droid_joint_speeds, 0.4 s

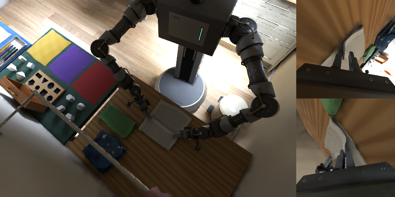R joints 77 27 -119 97 -6 -18 5, 568 -31 813, 39 64 -66, -49 -47 -74, 6. L joints 82 39 -123 87 -9 9 -7, 604 181 815, 29 -64 -71, 43 -57 70, 20. Torso joints 738. Base. Camera 819 195 1949, -29 -24 -93, -47 88 -8

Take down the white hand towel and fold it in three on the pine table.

[0.00, 0.03, 0.00, 0.03, 0.00, -0.01, -0.01, 0.82, 0.00, 0.02, 0.00, 0.00, 0.00, 0.02, -0.01, 0.82, 0.000, 0.000, 0.000, 0.000]
